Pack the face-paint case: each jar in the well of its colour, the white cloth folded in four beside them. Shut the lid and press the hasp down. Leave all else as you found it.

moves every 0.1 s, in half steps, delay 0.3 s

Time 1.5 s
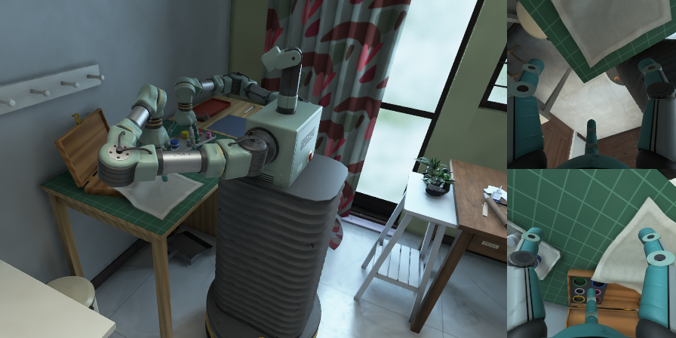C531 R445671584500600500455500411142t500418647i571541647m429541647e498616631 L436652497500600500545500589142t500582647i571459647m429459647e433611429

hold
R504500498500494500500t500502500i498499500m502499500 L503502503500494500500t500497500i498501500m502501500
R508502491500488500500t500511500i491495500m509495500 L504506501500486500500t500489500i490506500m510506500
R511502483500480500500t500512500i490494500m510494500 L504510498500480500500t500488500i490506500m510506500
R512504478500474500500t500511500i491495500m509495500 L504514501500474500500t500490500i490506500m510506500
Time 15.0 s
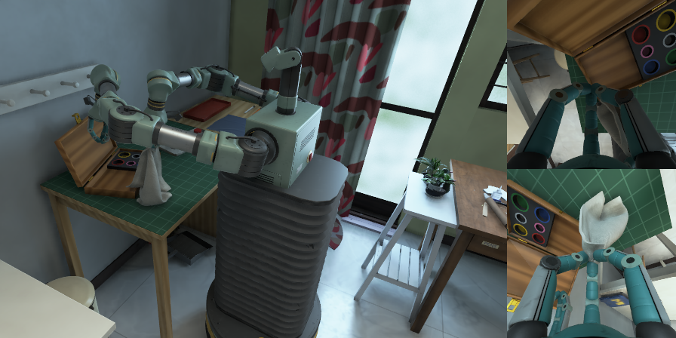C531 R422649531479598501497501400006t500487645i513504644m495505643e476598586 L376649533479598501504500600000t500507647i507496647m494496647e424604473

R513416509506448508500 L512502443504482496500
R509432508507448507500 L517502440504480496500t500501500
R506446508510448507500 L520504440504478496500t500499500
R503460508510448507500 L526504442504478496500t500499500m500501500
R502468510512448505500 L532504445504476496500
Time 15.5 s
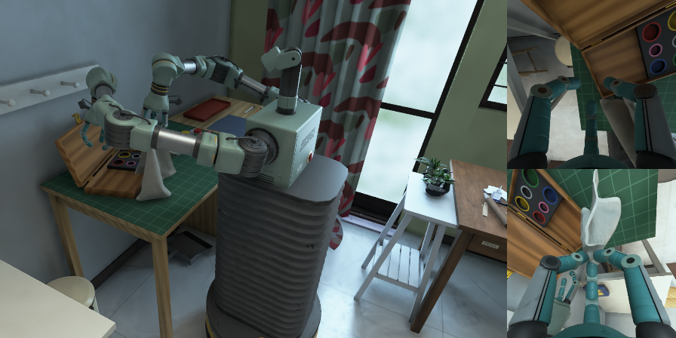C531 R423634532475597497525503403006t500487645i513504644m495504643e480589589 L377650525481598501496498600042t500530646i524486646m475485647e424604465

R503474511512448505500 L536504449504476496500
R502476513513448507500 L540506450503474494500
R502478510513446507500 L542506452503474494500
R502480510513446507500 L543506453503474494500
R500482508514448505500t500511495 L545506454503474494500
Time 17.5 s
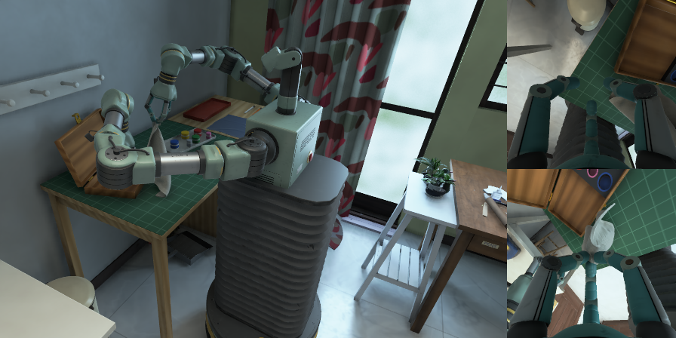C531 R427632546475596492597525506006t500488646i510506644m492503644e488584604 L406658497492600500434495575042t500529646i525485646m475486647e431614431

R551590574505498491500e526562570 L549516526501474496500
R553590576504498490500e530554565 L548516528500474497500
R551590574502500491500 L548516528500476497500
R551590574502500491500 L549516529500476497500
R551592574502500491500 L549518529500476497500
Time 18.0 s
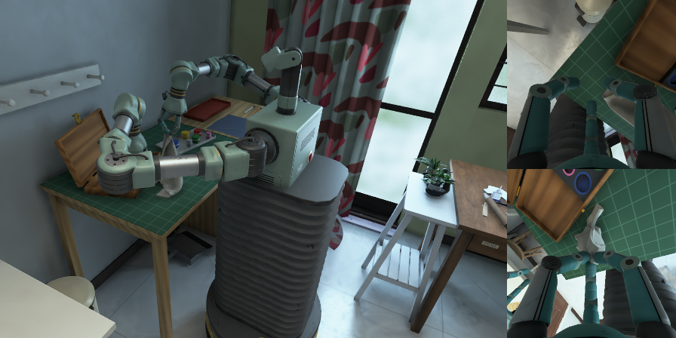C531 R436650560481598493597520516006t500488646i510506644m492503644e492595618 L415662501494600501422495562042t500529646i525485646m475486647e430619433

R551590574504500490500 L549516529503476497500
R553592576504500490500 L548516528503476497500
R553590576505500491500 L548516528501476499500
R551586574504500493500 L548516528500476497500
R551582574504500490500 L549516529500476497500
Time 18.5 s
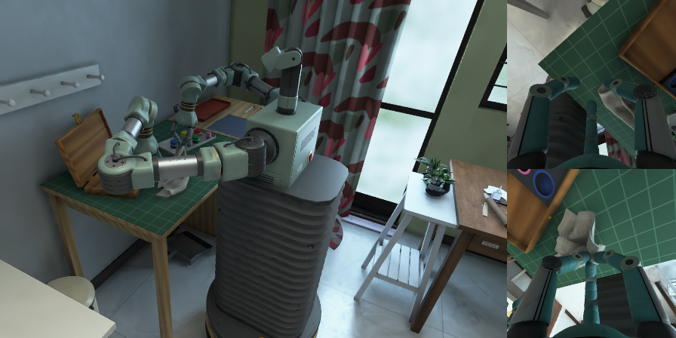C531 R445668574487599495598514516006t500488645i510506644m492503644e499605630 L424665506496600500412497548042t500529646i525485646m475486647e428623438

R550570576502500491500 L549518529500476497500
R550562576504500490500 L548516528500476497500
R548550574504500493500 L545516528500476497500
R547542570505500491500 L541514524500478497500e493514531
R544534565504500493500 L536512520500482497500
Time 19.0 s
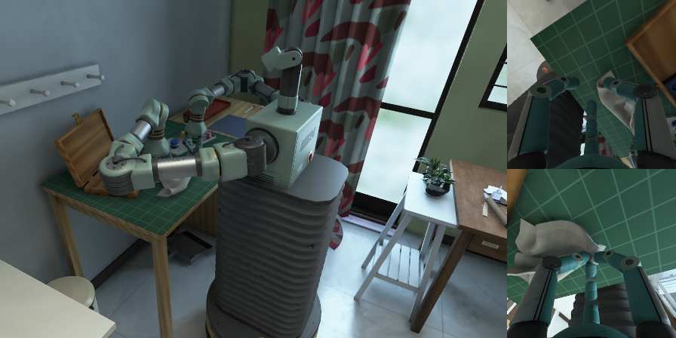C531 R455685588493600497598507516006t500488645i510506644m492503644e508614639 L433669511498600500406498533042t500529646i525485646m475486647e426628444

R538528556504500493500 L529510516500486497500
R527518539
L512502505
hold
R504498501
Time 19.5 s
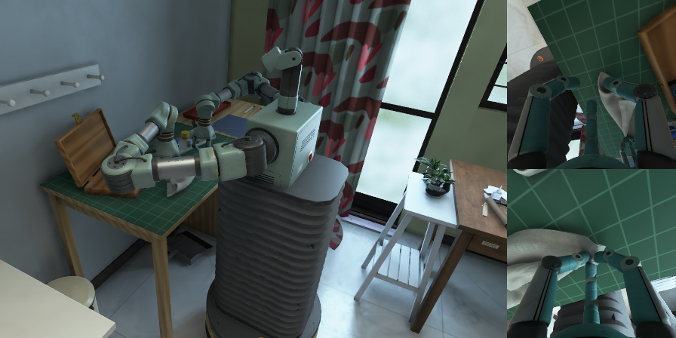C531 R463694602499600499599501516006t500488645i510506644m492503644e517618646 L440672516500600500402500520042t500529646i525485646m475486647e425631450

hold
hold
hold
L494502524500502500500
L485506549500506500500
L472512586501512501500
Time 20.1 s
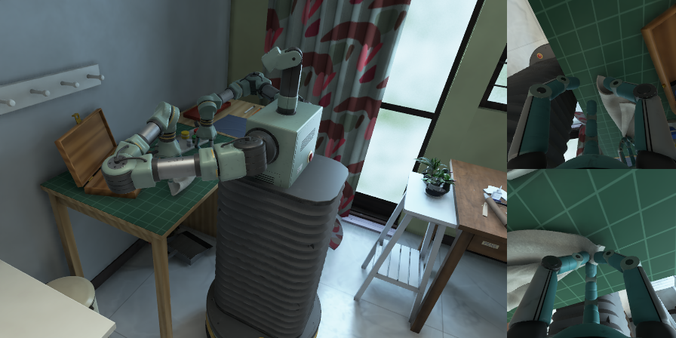C531 R465695605500600500599500516006t500488645i510506644m492503644e519618647 L442673517500600500402500518042t500529646i525485646m475486647e425632451

L465516612501516501500
L460520629501518501500
L458522638501520501500
L456522639501520501500
L456522639501520501500
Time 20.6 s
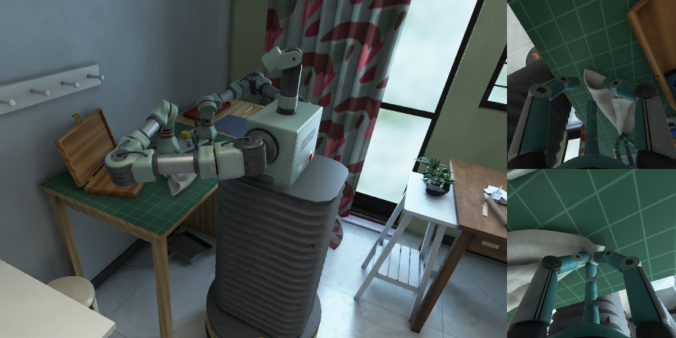C531 R465695605500600500599500516006t500488645i510506644m492503644e519618647 L437675529501600500403501524042t500529646i525485646m475486647e424632460

L456522639501520501500
L458526638501520501500
L461540622501518501500
L469554602501514501500
L479566567
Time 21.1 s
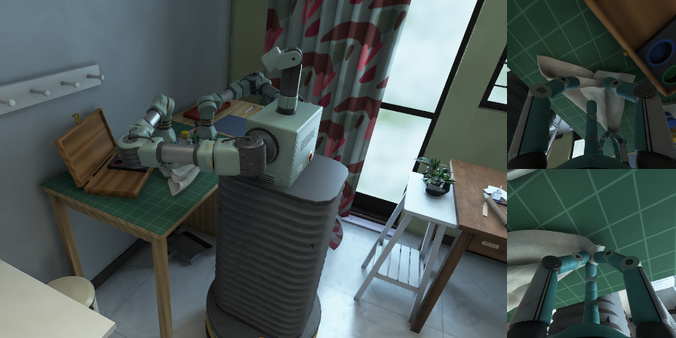C531 R465695605500600500599500516006t500488645i510506644m492503644e519618647 L430679554501600500407501536042t500529646i525485646m475486647e424631485

L489566539501506501500
L495548514
hold
L500508500501500501500
hold
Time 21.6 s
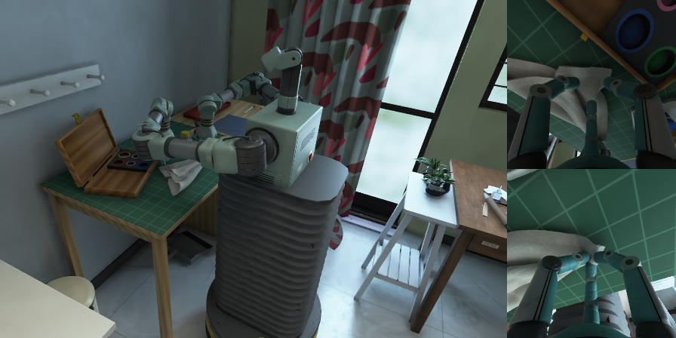C531 R465695605500600500599500516006t500488645i510506644m492503644e519618647 L424691573501600500410501544042t500529646i525485646m475486647e430634503

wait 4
L501496496
L500496494
hold
hold
L501498496
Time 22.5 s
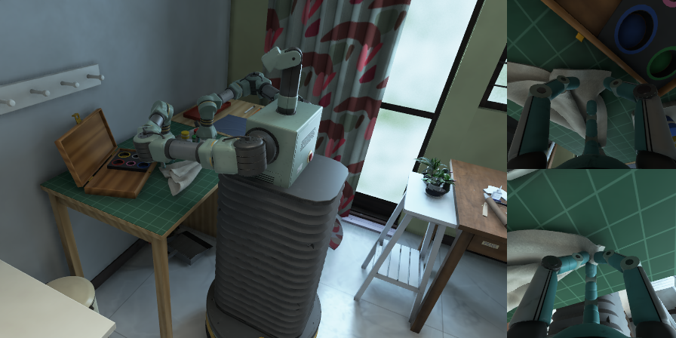C531 R465695605500600500599500516006t500488645i510506644m492503644e519618647 L423693574500600500410500544042t500529646i525485646m475486647e430637503

hold
hold
L503518500e507522510
L503536503
L504550504
L503548503
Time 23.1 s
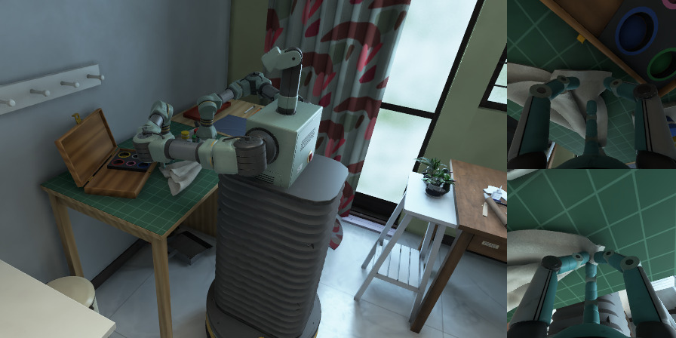C531 R465695605500600500599500516006t500488645i510506644m492503644e519618647 L423693573500600500410500544042t500529646i525485646m475486647e430637503

L503534500
hold
hold
hold
hold
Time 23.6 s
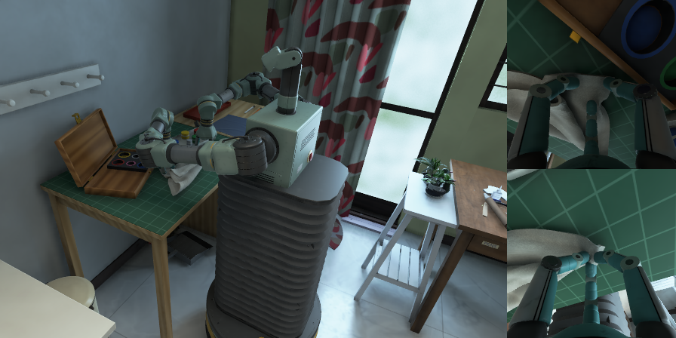C531 R465695605500600500599500516006t500488645i510506644m492503644e519618647 L424701574500600500410500544042t500529646i525485646m475486647e432642504

Lt500496500i496502500m505502500
hold
Lt500495500
Lt500495500i500501500m501500500
Lt500495500
Lt500495500
Lt500494500
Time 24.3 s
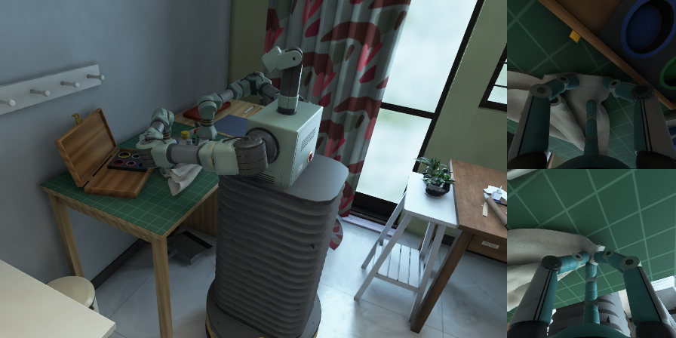C531 R465695605500600500599500516006t500488645i510506644m492503644e519618647 L424701574500600500410500544040t500526647i525485647m476486647e432642504

Lt500493497i492505497m509506496
Lt500482491i479513490m522514489
Lt500473485i468519481m533520479
Lt500476486i471517481m529517480
Lt500485492i480512487m518510488
Lt500486492m515508490
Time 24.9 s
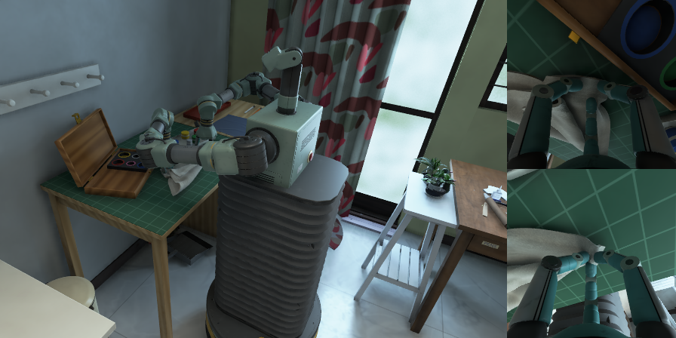C531 R465695605500600500599500516006t500488645i510506644m492503644e519618647 L424701574500600500410500544015t500514643i515491642m487492642e432643504

Lt500485492
L501498499t500484491i479513486m517509489
Lt500482490i478513485m518509488
Lt500481489i477514484m519510487
hold
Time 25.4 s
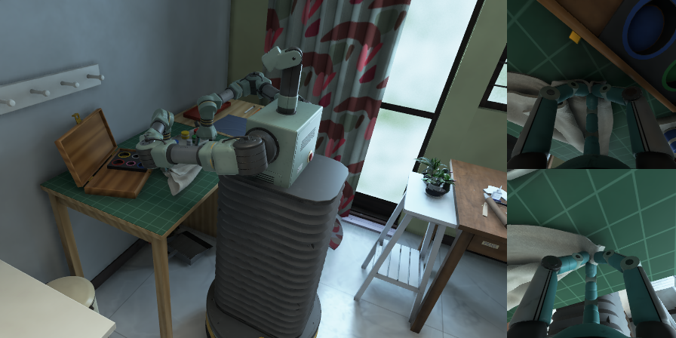C531 R465695605500600500599500516006t500488645i510506644m492503644e519618647 L424702574500600500410500544001t500508642i510494641m495498638e432643504

Lt500480487i476515482m520511485
hold
hold
Lm520511484
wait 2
R500476497500492500500 L501476499500496500500t500484490i479513486m516509488
R498452496500484500500 L501450499500492500500t500486492i482511489m513507491
R494424492500480500500 L496418499499488501500t500488494i485510491m511506493
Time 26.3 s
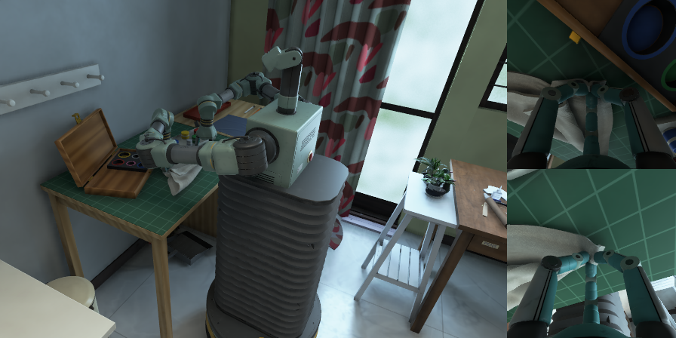C531 R465695605500600500599500516006t500488645i510506644m492503644e519618647 L424701574500600500410500544000t500508643i510493643m496498640e432643504

R490406488500478500500 L490396496500488503500t500489494i486509492m510505494
R482392481500482503500 L480378492t500489494i487509492m509505494
R478390477500484503500 L473376491502494504500i487508493m509504495
R482414478 L476404494t500490495i488508493m508504495
L486442495m508504496
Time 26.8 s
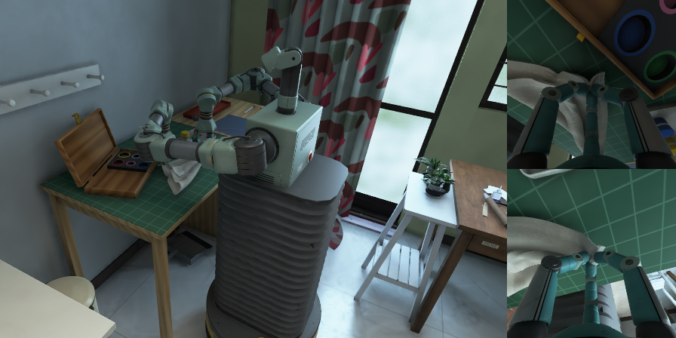C531 R464685604500600500597500526006t500488645i510506644m492503644e519613646 L423690574499600500408499539001t500508644i510493643m495498641e431637504

hold
hold
hold
Li488508494
hold
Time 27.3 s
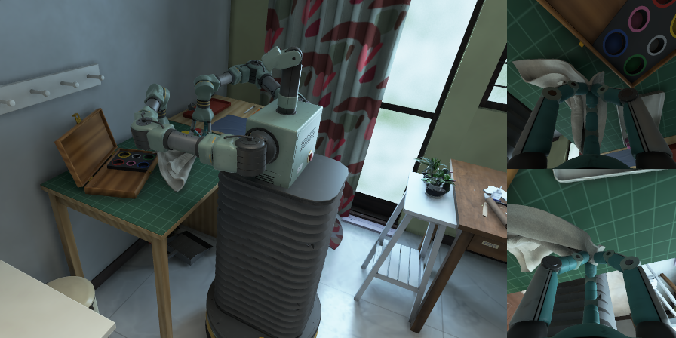C531 R461672601499600500595501531006t500488645i510506644m492503644e517604644 L419676573498600500407498537001t500508645i511493644m495498642e429625504

hold
R500498497 Li488508493
hold
R500498494
hold
R501496496
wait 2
R491460489500496503500 L488458495
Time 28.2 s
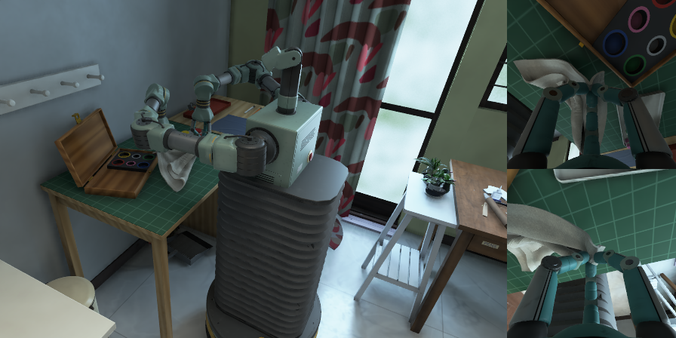C531 R461672601499600500595501531006t500488645i510506644m492503644e517604644 L419676573498600500407498537001t500508645i510493644m495498642e429625504

R481424480502494504500 L474418493500500503500
R469394466502492507500 L460382490500500506500e505420513
R464384459502492510500 L453370489500502511500
R458386454500494511500 L446372488501504514500
R454390450501498514500 L440378488501508517500
R448396444499502518500 L434384489499510518500
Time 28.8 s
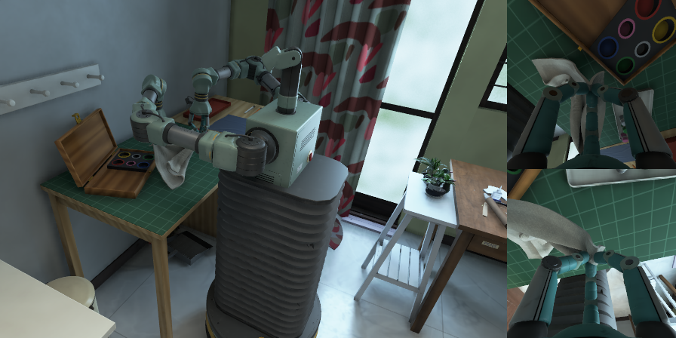C531 R458662598496600500594503534006t500488645i510506644m492503644e516599642 L415665573496600500407497537001t500508645i510493644m495498642e429618504

R445402439501506523500 L429390489499514521500
R442404436500514524500 L426396489498520523500
R441408434498522526500 L423402489495526526500
R435418429494530527500 L420416489494532527500
R430434425491536527500 L417432489493538529500
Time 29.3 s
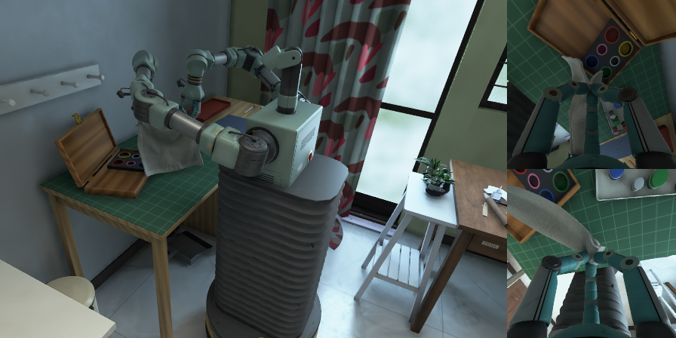C531 R448642589485599501593514534006t500488645i510506644m492503644e511587634 L402642571485599501411486543001t500508645i510493644m495499642e432601505

R426458421487540529500 L416458491490540529500
R426482418486540527500 L419482491488542527500
R436516425488536522500 L431516486488534522500
R451546433491528516500 L448546482491528516500
R469568445495516506500 L469568472493516507500
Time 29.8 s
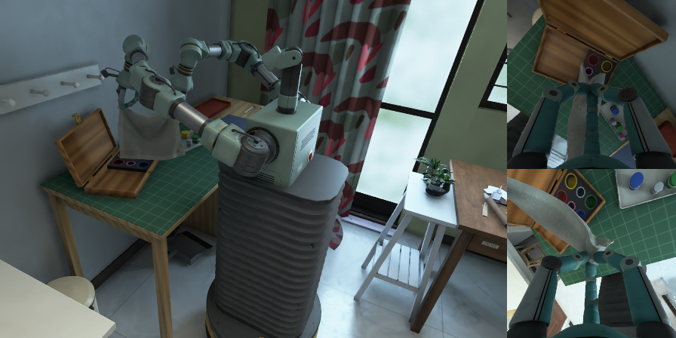C531 R434629575469595501594531513005t500488645i510506644m493503644e504581624 L385629570468595502426474563001t500509645i510493644m495499642e437591509

R484580450497508500500 L484580464497508500500e464560456
R494580448498502493500 L495580452500504494500
R498576441500500492500 L499576442501500490500
R499572434500500489500 L499570434500500489500
R499568431500500489500 L500568429499500486500
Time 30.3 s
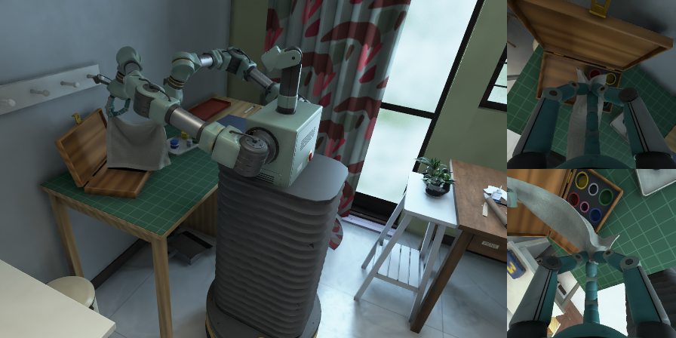C531 R425639563462593502593538497005t500488645i510505644m493503644e494587616 L376639566462592502439473574001t500509645i510493644m495499642e433597505

R498564425500500489500 L500564426498500487500
R498558422498500490500 L500558421500500489500
R499550418500500492500 L499550418500500492500
R499544415498500493500 L498544414500500492500
R499540412500500494500 L499540412500500492500
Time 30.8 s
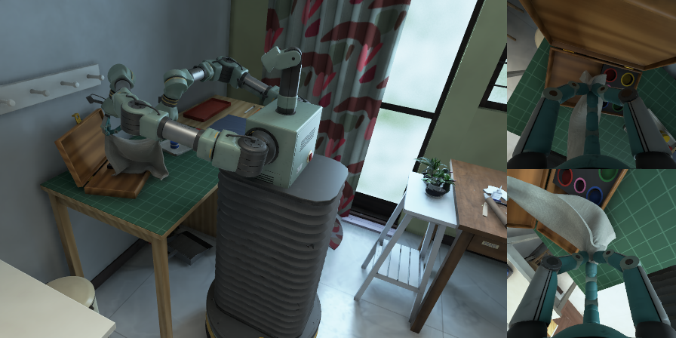C531 R424653551469595502595531497005t500488645i510505644m493504644e485594607 L375653553469595502437478574001t500509645i510493644m495499642e426606491

R499538412500500494500 L501538411
R499534418500500494500 L501534416500500494500
R500528429 L501528428500500494500
R501518452 L501518452
L502508474
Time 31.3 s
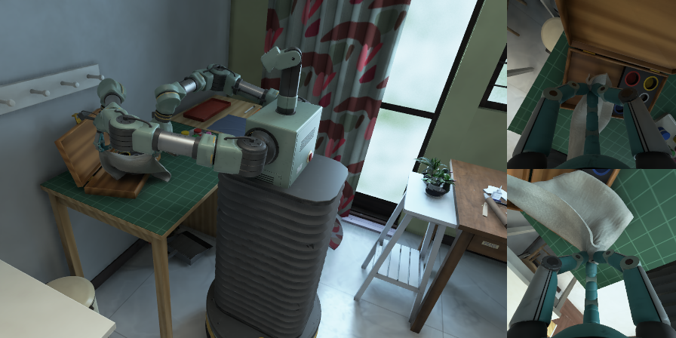C531 R423662534474597501597526497005t500488645i510505644m493504644e478600593 L375662537474597502436481574001t500509645i510493644m495499642e423612475

R502502491
hold
hold
hold
hold
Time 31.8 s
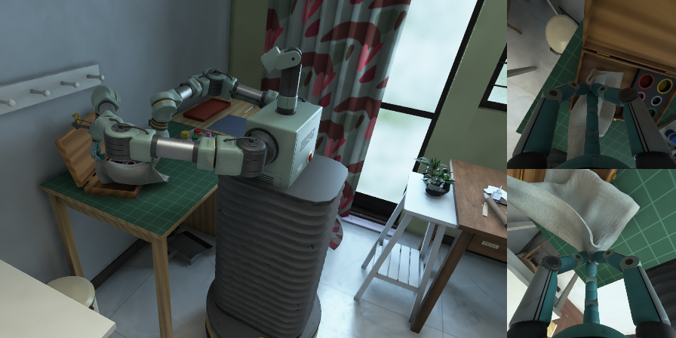C531 R423665526476597501597524497005t500488645i510506644m493504644e475602585 L374665529476597502435483574001t500509645i510493644m495499642e423614467

hold
R503496503 L503496503
R504496504 L504496504
hold
hold
hold
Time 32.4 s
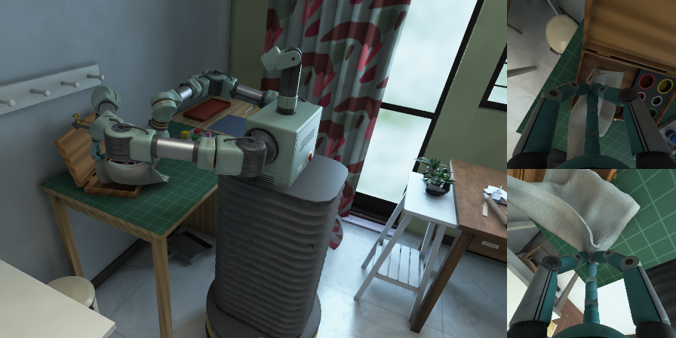C531 R423665526476597501597525497005t500488645i510506644m493504644e475603585 L374665529476597502435483574001t500509645i510493644m495499642e423614466

hold
hold
hold
hold
hold
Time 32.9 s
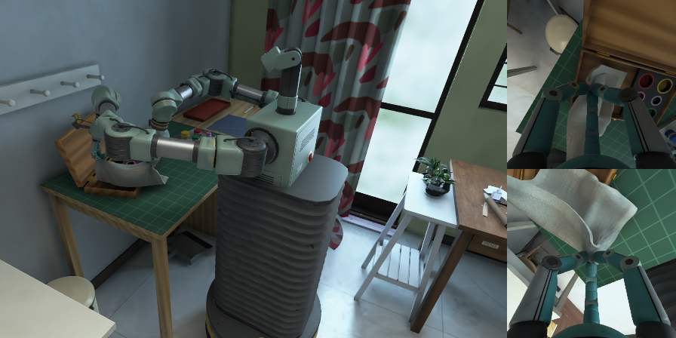C531 R423665526475597501597525497005t500488645i510506644m493504644e475602585 L374665529476597502435483574001t500509645i510493644m495499642e423614467

hold
R502520510 L500518508
R501544520 L497540519
R503566541 L496562540
R504572561 L497568560
R506570576 L499566575
R509564585 L502560583
R512560584 L503556585e512546596
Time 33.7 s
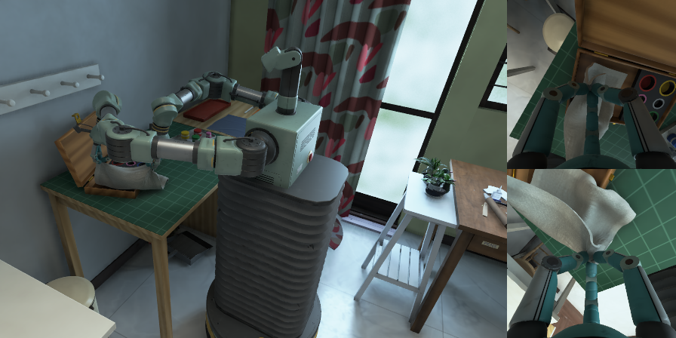C531 R423672529475597501597525497005t500488645i510506644m493504644e475606587 L373672532476597502435483574001t500509645i510493644m495499642e423617469

R512558579 L505554580500500503500
R511562565 L504558564
R510564545 L502560545
R508562521 L501558520
R506556503 L500550503
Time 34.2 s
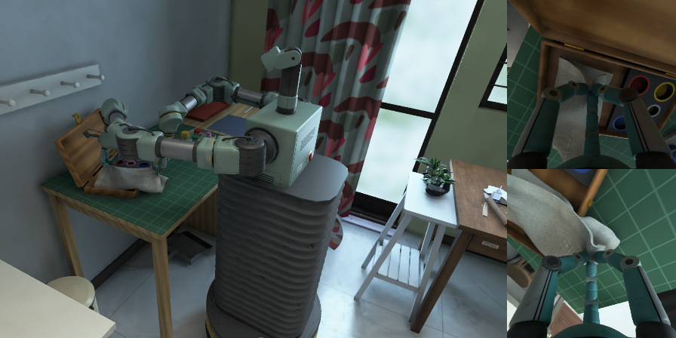C531 R424685545475597501597525497005t500488645i510506644m493504644e478614600 L373684548476597501435483574001t500509645i510493644m495499642e424625485

R505538494 L500534494
hold
hold
R503500500
hold
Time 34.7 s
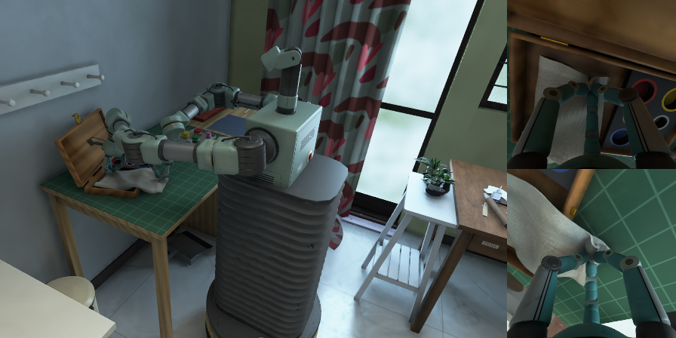C531 R425696548475597501597525497005t500488645i510506644m493504644e479622604 L373694551476597501435483574001t500509645i510493644m495499642e426632491

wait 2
Rm511494493 Lm508503496
Rt500504497i495498497m504498497 Lt500497497i496504497m501499499
Rt500491500i508505500m490506501 Lt500512501i508497501m488491503
Rt500482501i516510502m481512503 Lt500522501i517492502m479486504
Rt500480501i518511502m479513503 Lt500523502i519490503m477485505
Rt500487501i513508502m485509502 Lt500515501i513493502m485491503
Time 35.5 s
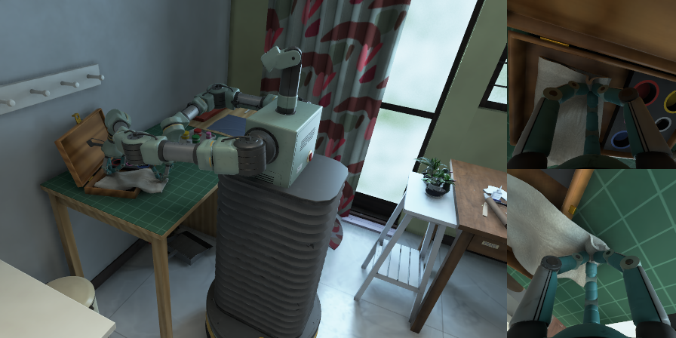C531 R425696548475597501597525497006t500487645i511506644m493504644e479622603 L373695551476597501435483574002t500509645i510493644m495499642e426632491

Ri506503501m493504501 Lt500505500m493496501
Rm498501500
hold
hold
Ri499500500
hold
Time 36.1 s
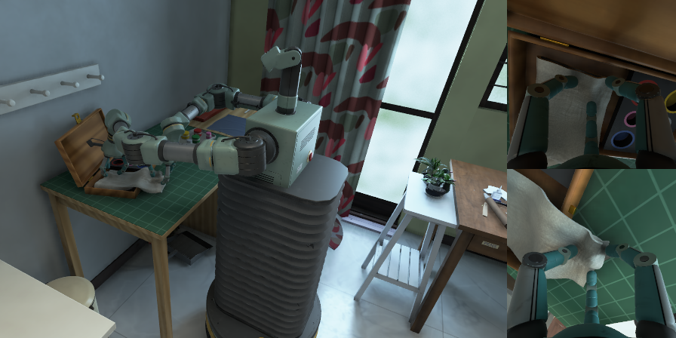C531 R425696548475597501597525497048t500468646i528516647m472516646e479622603 L373695551475597501435483574048t500532646i528484647m472484647e426632491

R503496503 L504494501
R503486514 L505486513
R504474522 L505474524
R504456528 L505456527
R504442525 L505440524
R504436520 L506436517
R503436511 L506438508
R507440507 L516452485500500497500
R511442502 L530464462
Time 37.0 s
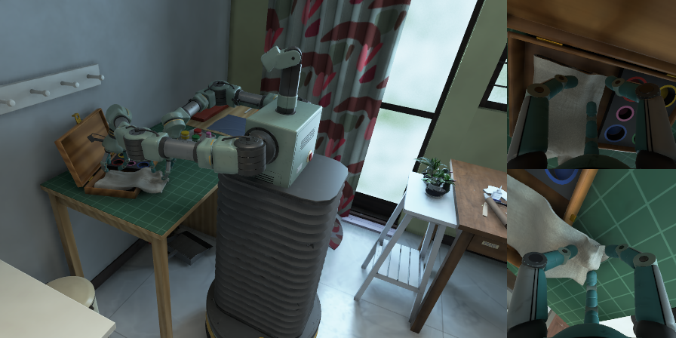C531 R425691552475597501597525497048t500468646i528516647m472516646e480619607 L373690555476597501435483574048t500532646i528484647m472484647e426629494

R514442499 L548472430500500494500
R515446498 L563474408500500494500
R511460500 L573472391500500492500
L577470384500500489500e493496369
R506490500 L580470381500500489500e500494370
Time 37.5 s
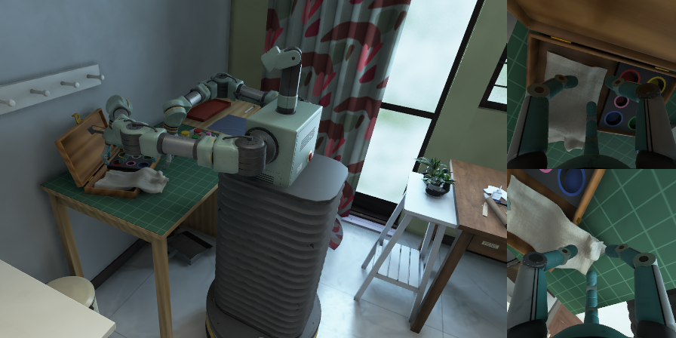C531 R426680553475597501597525497048t500468646i528516647m472516646e482611608 L376681552476597501435483574048t500532646i528484647m472484647e425624489

L582470382500500489500e508494374
L582470382498500490500
L582470382498500490500
L582470382498500490500
L582470382500500489500
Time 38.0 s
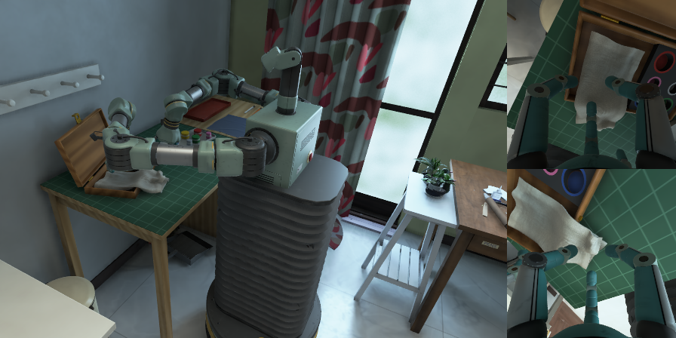C531 R428675553475597501597525497048t500468646i528516647m472516646e483608609 L390676530482598502435487574048t500532646i528484647m472484647e423622462

L582470382500500489500
L582470382500500489500
L582470382498500490500
L579470382498500490500
L580470383498500490500
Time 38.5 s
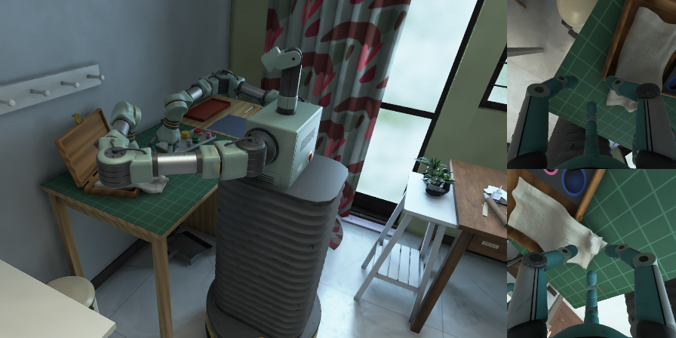C531 R428675553475597501597525497048t500468646i528516647m472516646e483608609 L405671507488599501434491575048t500532646i528484647m472484647e428619438

L580470383498500490500
L579470385498500490500
L576472391498500490500
L564476407498500490500
L554480427
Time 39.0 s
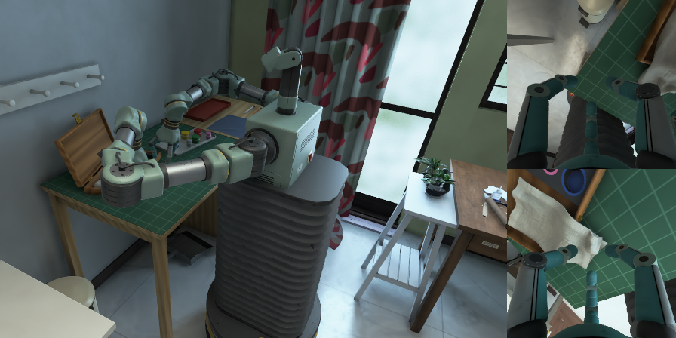C531 R428675553475597501597525497048t500468646i528516647m472516646e483608609 L420665484494600501434495575048t500532646i528484647m472484647e440617416

L534486455
hold
hold
hold
L503498500
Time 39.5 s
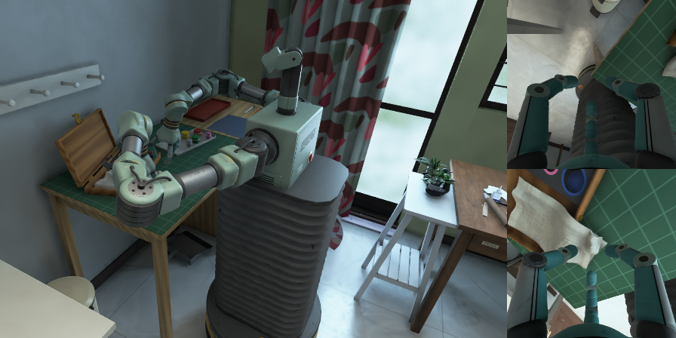C531 R428675553475597501597525497048t500468646i528516647m472516646e483608609 L431661466499600500433499575048t500532646i528484647m472484647e454617401

hold
hold
B500499505
B499498515
B498496527
B497494537
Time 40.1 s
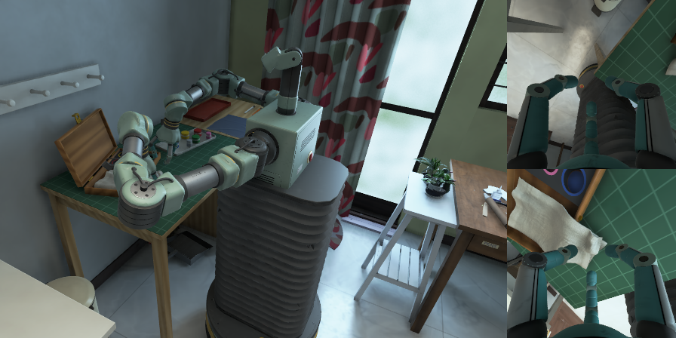C531 R428675553475597501597525497048t500468646i528516647m472516646e483608609 L432661465500600500433500575048t500532646i528484647m472484647e455617400

R504496501500500500500 B497492547
B497491556
B496490564
R501498501 B496488571
B496487577
